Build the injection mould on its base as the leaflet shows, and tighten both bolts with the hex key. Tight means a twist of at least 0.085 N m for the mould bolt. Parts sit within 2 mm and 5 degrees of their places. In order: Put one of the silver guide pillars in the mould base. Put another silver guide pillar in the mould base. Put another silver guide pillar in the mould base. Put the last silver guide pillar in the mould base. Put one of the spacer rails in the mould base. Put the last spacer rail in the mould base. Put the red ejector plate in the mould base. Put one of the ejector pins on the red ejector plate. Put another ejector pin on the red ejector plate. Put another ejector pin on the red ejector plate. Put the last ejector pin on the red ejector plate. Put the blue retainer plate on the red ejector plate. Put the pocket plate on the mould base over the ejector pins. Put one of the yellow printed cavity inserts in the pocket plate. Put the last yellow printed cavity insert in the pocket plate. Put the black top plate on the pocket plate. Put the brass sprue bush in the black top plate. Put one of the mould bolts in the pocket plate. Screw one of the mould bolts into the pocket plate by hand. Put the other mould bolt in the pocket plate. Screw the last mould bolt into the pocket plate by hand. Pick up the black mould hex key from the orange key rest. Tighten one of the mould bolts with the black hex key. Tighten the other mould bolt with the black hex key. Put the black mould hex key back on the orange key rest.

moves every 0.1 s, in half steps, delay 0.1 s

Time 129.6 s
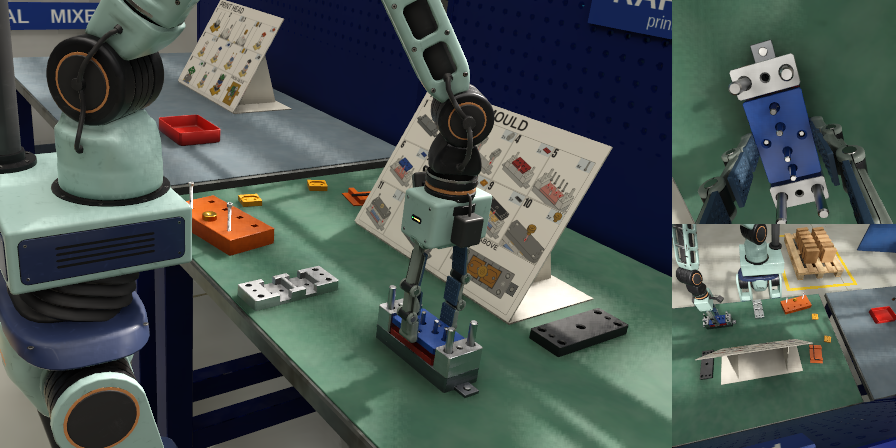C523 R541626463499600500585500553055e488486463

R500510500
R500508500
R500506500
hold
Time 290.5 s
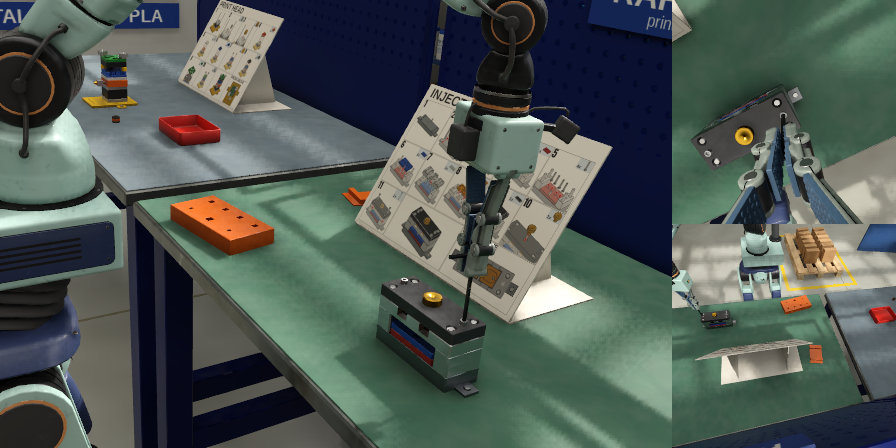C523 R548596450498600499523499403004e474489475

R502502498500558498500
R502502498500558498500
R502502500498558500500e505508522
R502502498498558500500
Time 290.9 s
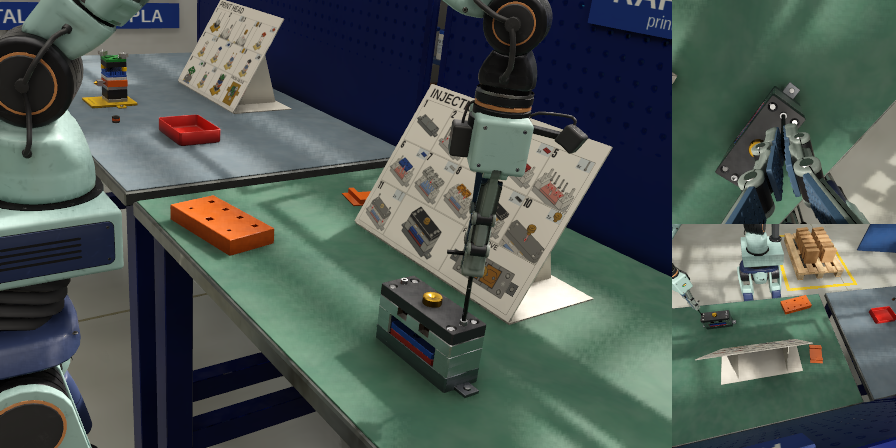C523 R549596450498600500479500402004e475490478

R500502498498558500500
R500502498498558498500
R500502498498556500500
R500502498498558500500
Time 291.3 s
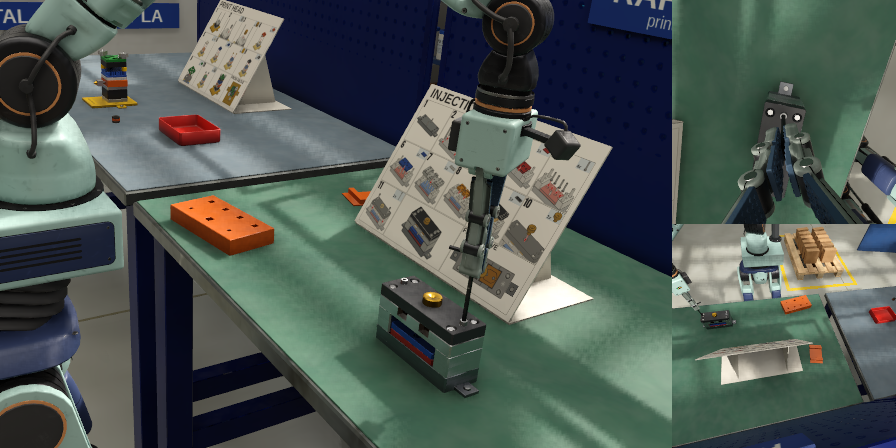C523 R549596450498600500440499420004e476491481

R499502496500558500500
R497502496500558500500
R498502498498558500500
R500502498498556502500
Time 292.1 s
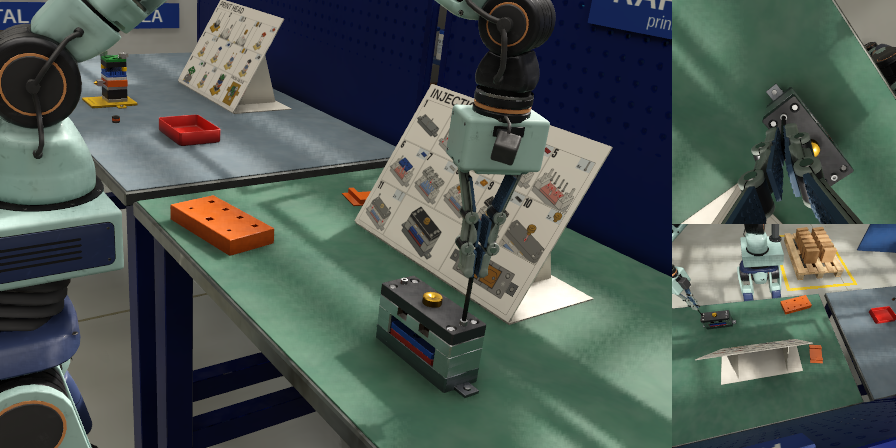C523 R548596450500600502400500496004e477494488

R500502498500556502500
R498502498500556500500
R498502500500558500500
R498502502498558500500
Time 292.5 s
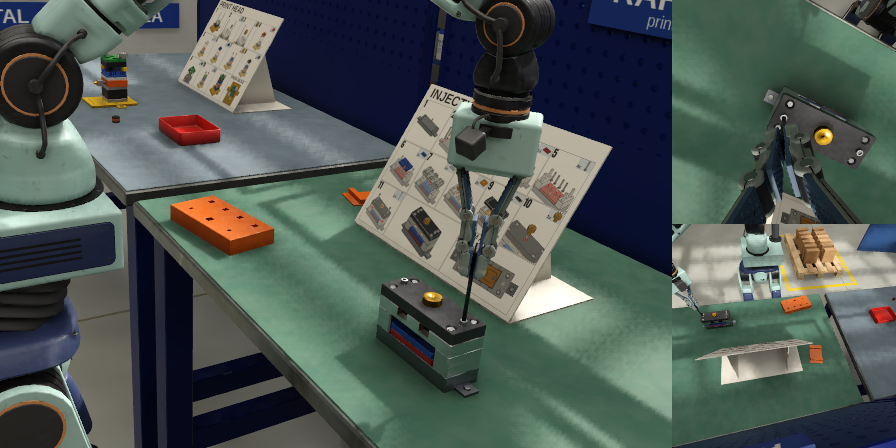C523 R548596450500600502408499539004e477496491

R500502502498556502500
R500500500500556500500
R500500500500554500500
R500500500500534500500
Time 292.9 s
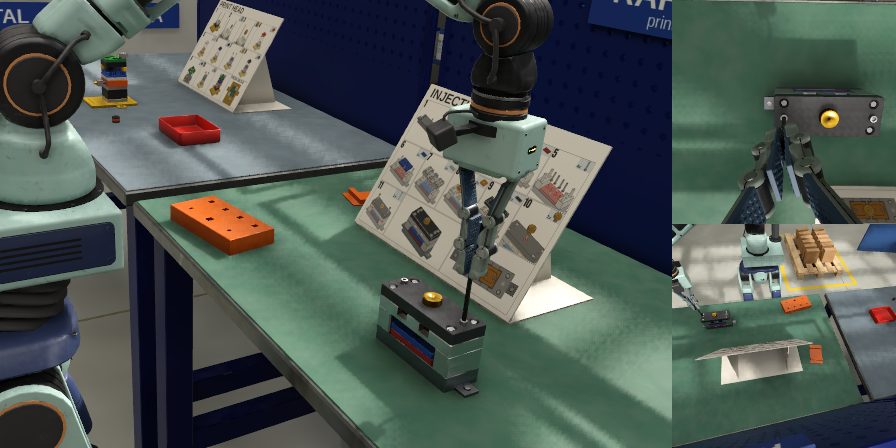C523 R548596450501600502432499574004e478498494

hold
hold
R500490500
R500480500500494500500
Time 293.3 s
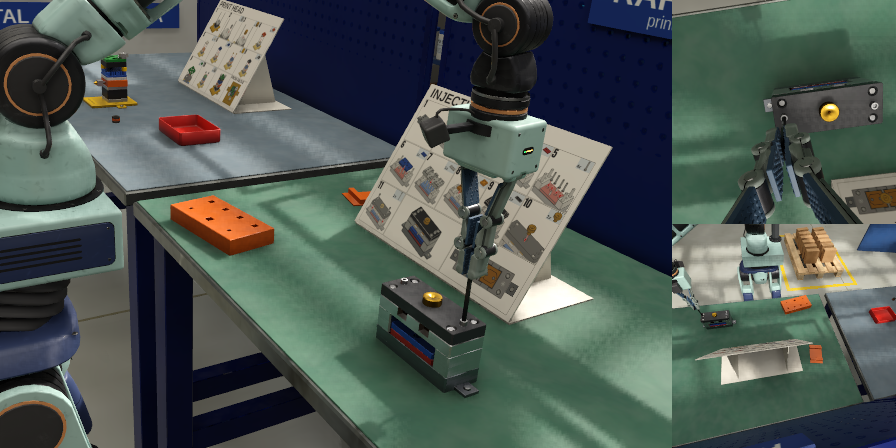C523 R548595450501600502436499577004e478498494

R502472500500478500500
R502470500500460500500
R500480500500436498500e490484489
R498494500500418498500
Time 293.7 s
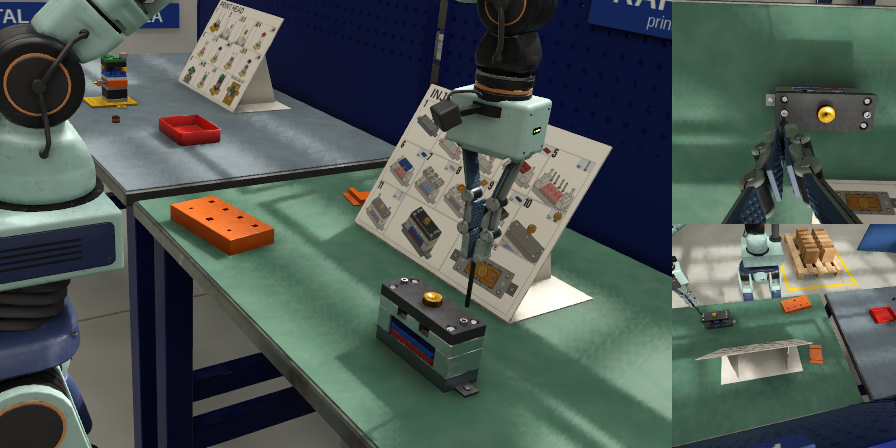C523 R548590450501600502416500554004e476495492

R498500502498410498500
R500500500500408498500
R502498500500406500500
R502500500500406500500
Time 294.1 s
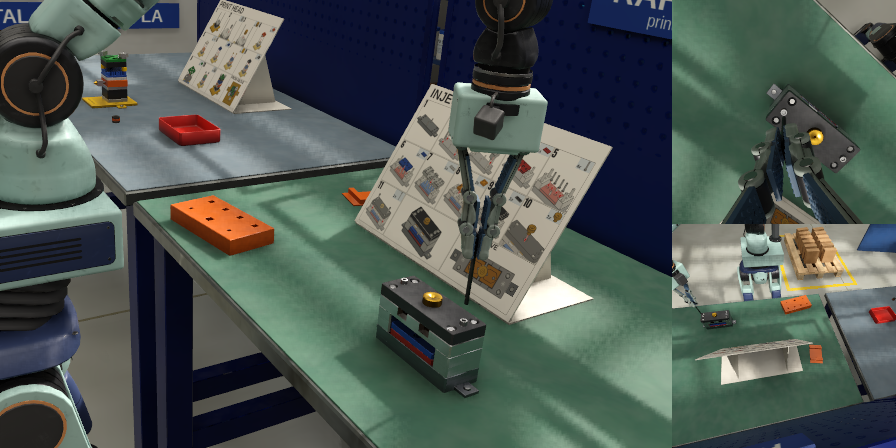C523 R548590450501600501401501488004e474491487

R500502500500404498500
R500502500500404498500
R498500502498404498500
R500500502498406498500
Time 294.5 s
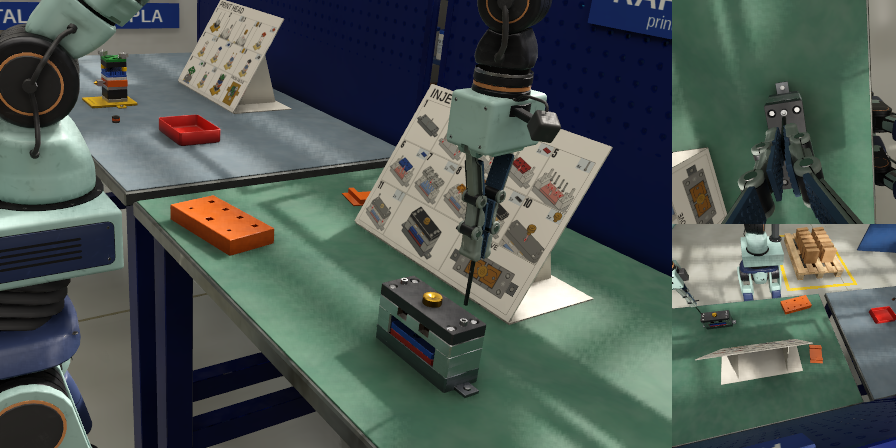C523 R548590450501600501434501425004e472488482

R500500500500406500500
R502502500500406500500
R502502500500406500500e498496484
R498500502498404498500
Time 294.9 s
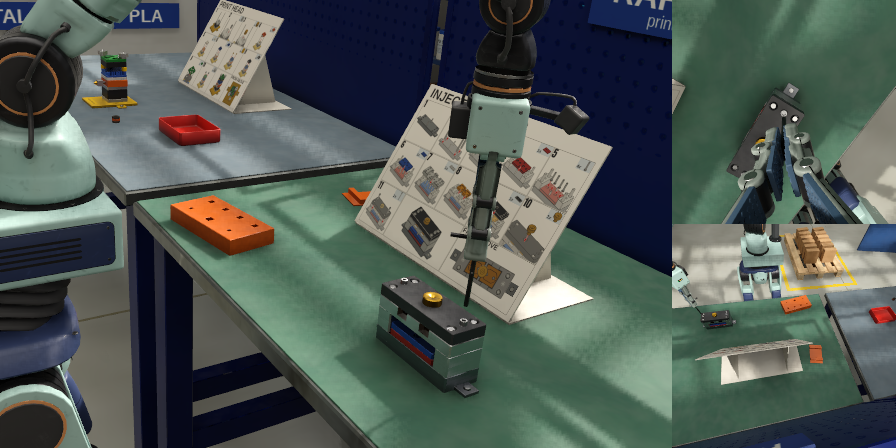C523 R549590450501600501499501400004e472487477

R498500502498404498500
R500502498500406500500
R502502498500406500500
R502502502498404500500
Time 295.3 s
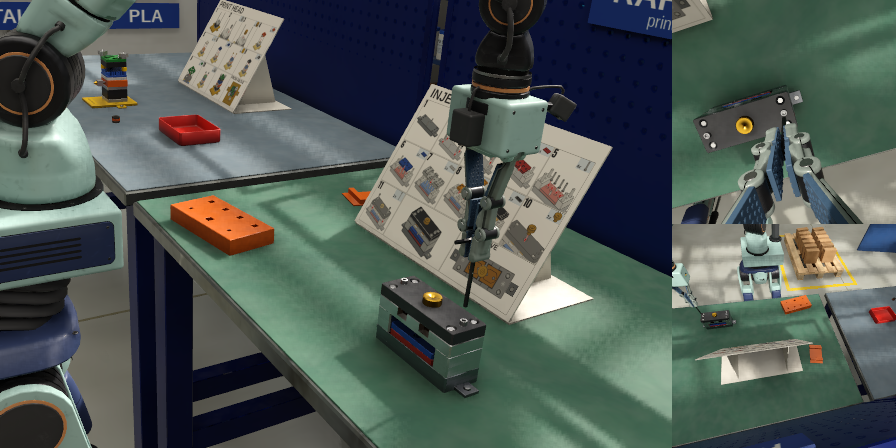C523 R548591450501600501565500424004e470485472

R500500502498404500500
R500500500498406500500
R500502498500406500500
R500502500500406500500
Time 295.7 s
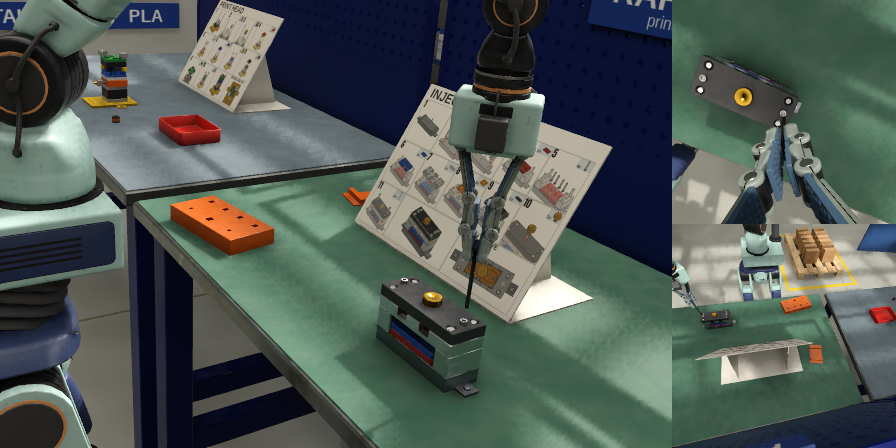C523 R548591450501600500599499486004e470485467

R500502502498412500500
R498504502498422498500
R500508500500444500500
R500508498500470500500
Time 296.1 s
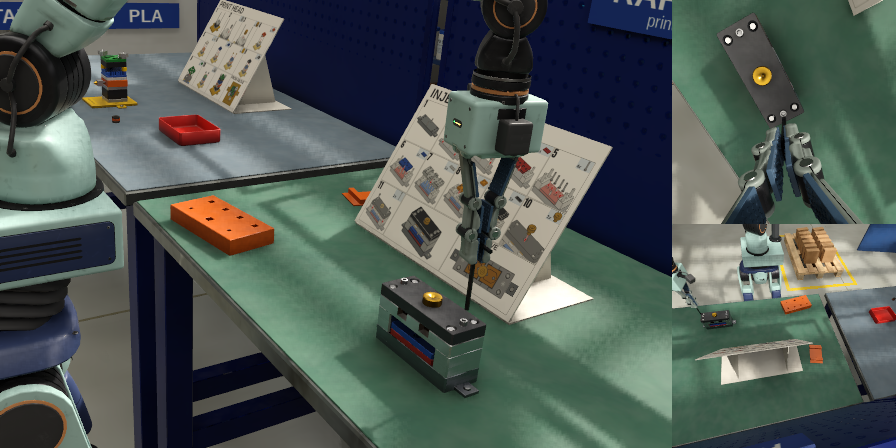C523 R548592450501600499591499542004e469485463

R500506500500488500500
R500502500500496500500
hold
hold
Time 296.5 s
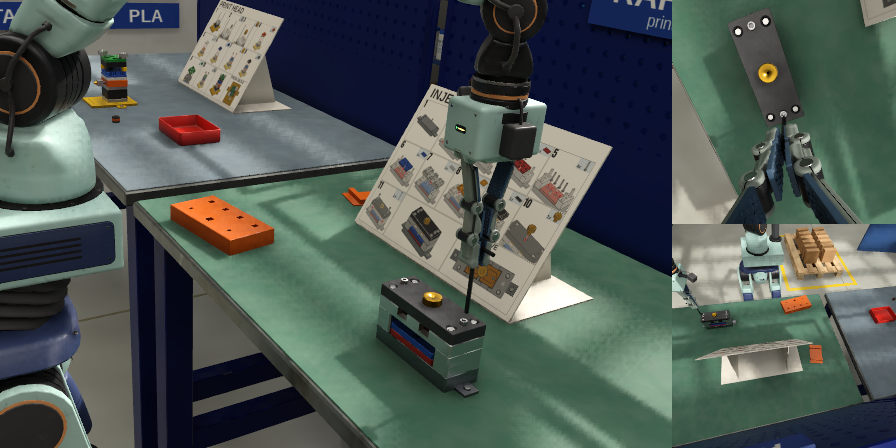C523 R548593450501600499588499547004e470485462

hold
R498504500502500500500
R500508498504500501500
R502512498504500503500
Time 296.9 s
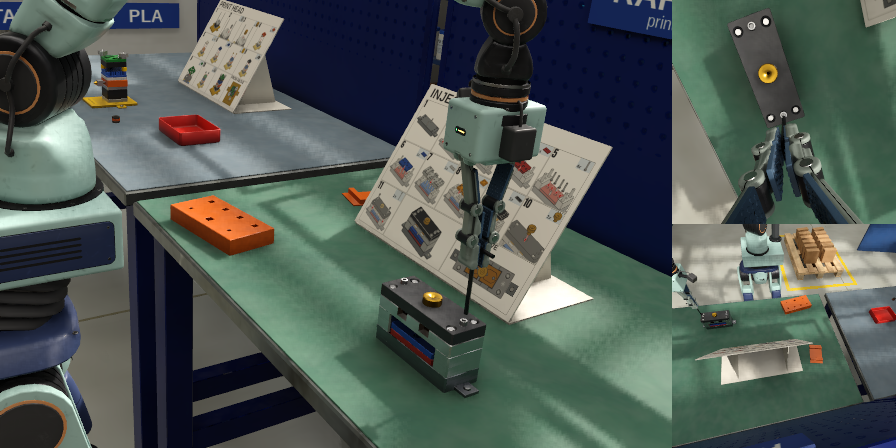C523 R548594450501600501588499547004e470485462

R502510500
R500510502
R498508502
R498508500
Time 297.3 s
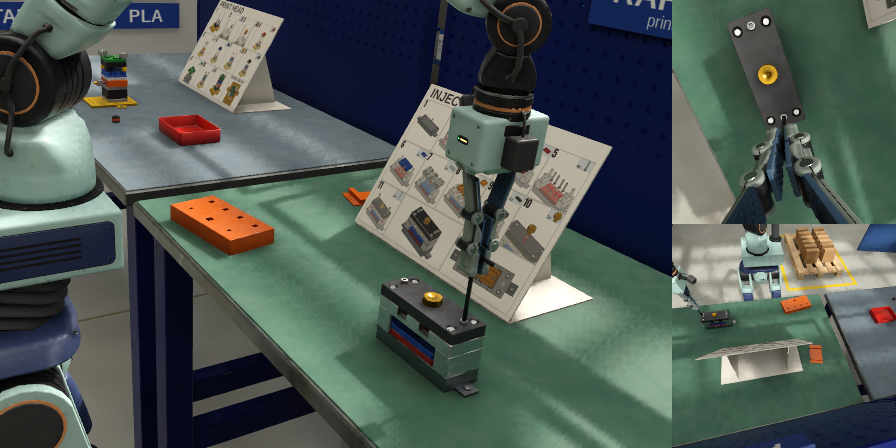C523 R548596450500600502588500547004e471487461

R500510500
R500500500
hold
hold
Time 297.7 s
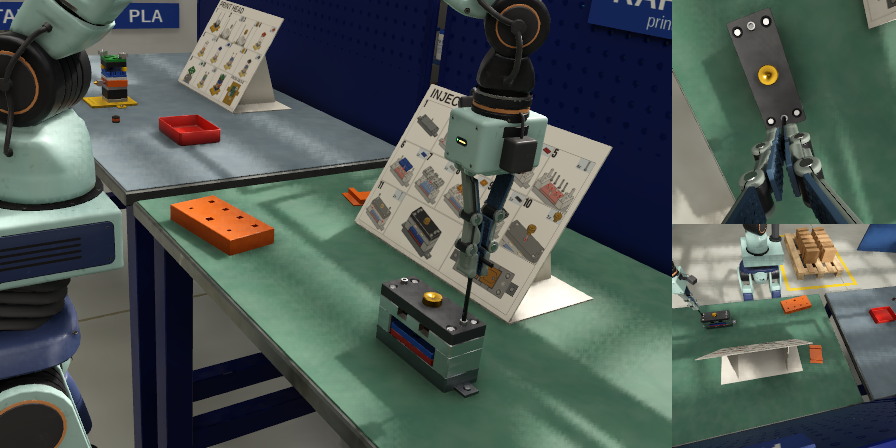C523 R548596450500600502588500547004e471486461

hold
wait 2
R500502500500512500500
R500504500500524500500
R500504500500538500500
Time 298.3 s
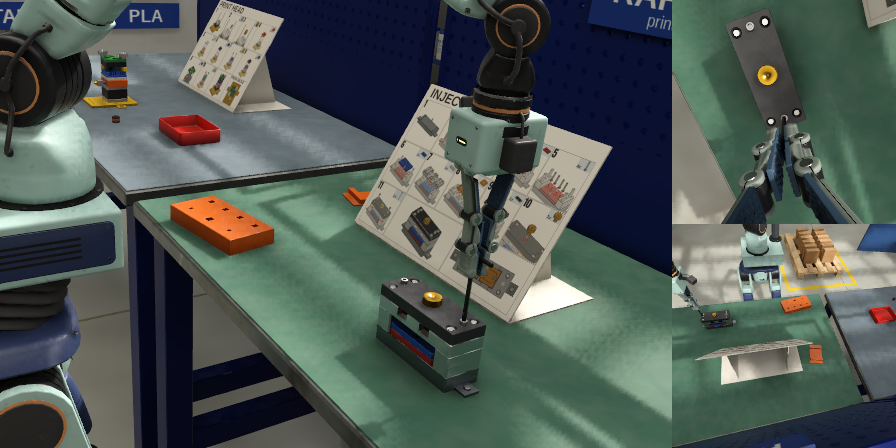C523 R548596450500600502591499541004e471486462

R502504500500552502500
R500504500500558502500
R500502500500558500500
R498498500500558498500
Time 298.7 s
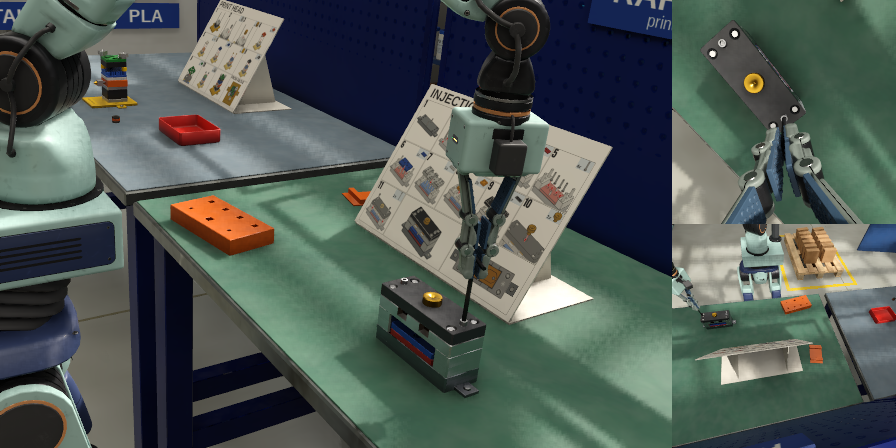C523 R549597450500600502600500504004e472487464

R500498500498556500500
R500498500500558502500
R500500500500558500500
R500500498500558500500
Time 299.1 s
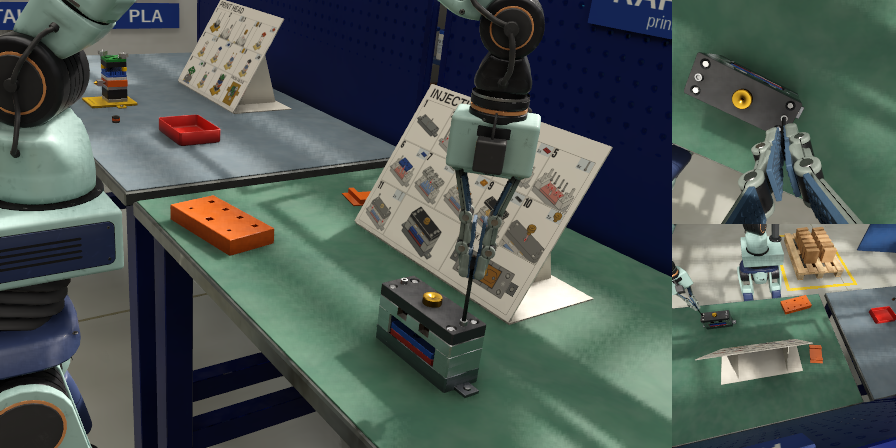C523 R548596450501600502592500461004e472486467

R500500500498558500500
R500500500498558500500
R500500500498554500500
R500500500500480500500
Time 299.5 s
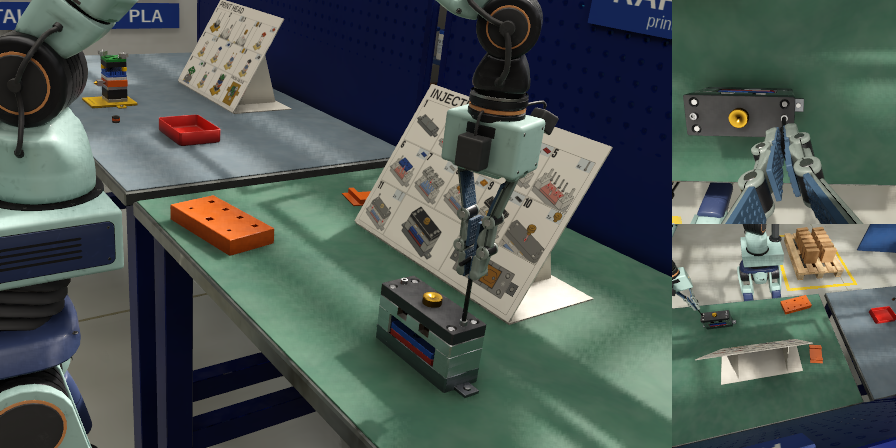C523 R548596450502600501568500426004e472487471

hold
hold
hold
hold
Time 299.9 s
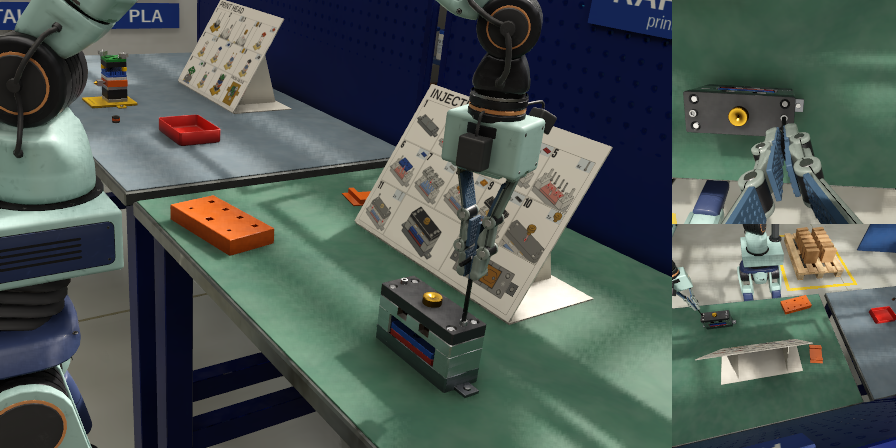C523 R548597450501600501577500436004e472486469

R500500500500522500500
R500500498502540500500
R500500500500528500500
hold
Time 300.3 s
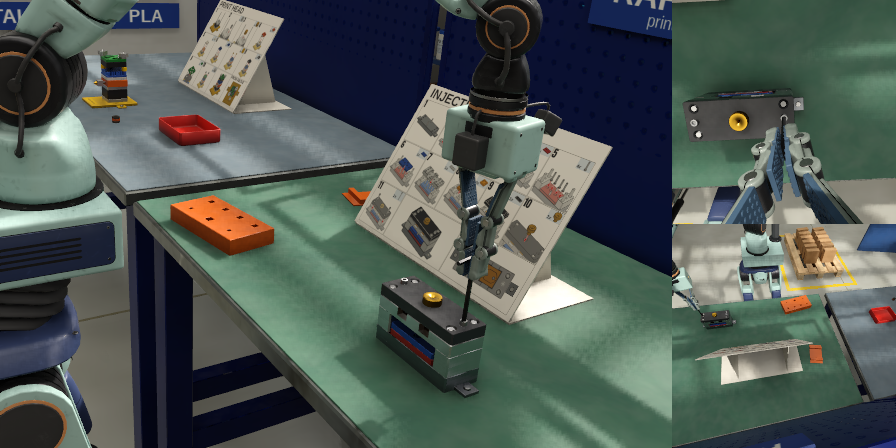C523 R548597450502600502565500424004e472487470

hold
R500500500500502500500
hold
hold
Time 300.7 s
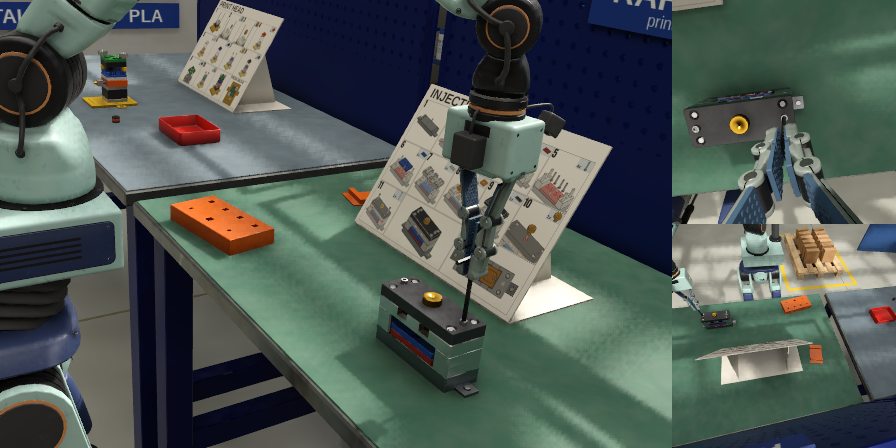C523 R548597450501600501564500423004e472487471

R500500500500490498500
R500498500500480498500
R500490500500486500500
R497480504
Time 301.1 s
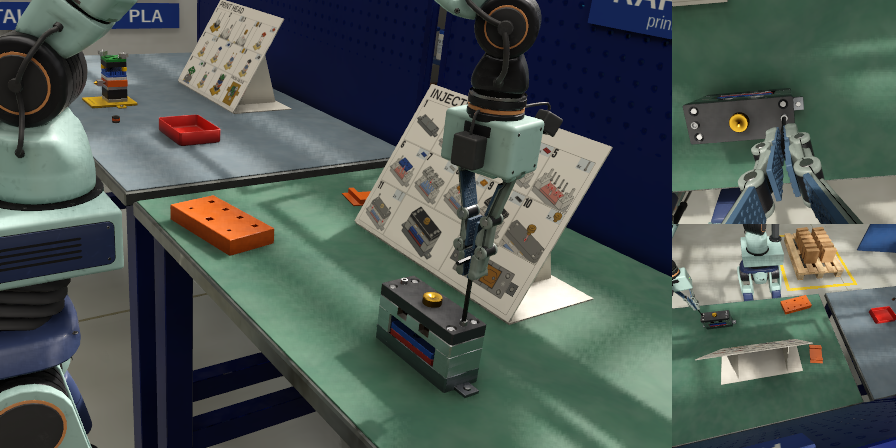C523 R548596450502600501570499429004e471486470

R483474520500510500500
R463472539500522500500
R442478562500534502500
R424492581500546502500
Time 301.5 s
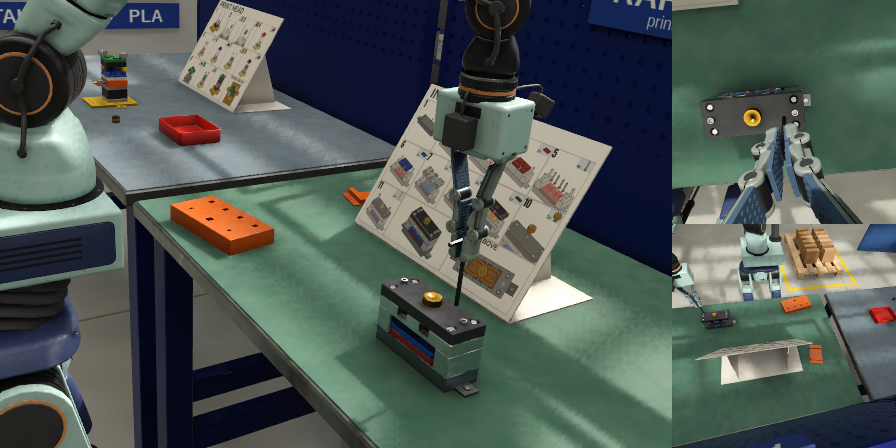C523 R543591456502600501562499421004e463480474

R416498594498552502500
R412498596500554502500
R414500594500552502500
R414500594500552502500
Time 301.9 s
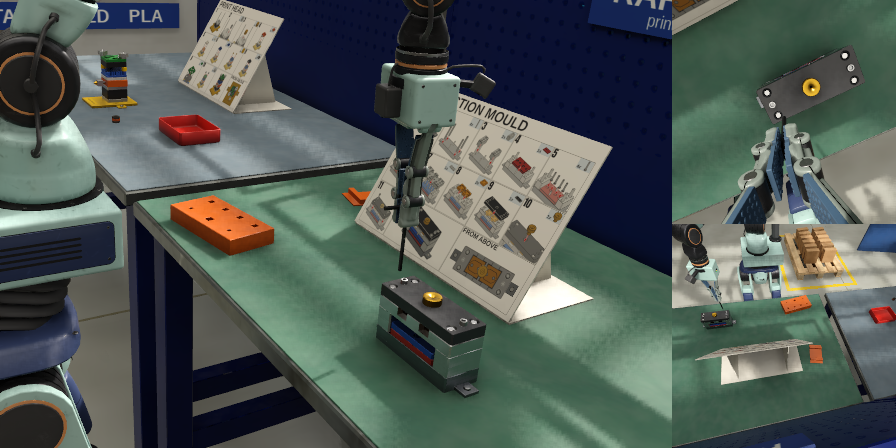C523 R525590476502600500527499404004e447472481

R412500594500554502500
R414500594500554502500
R413500592502554502500
R414500594502554502500
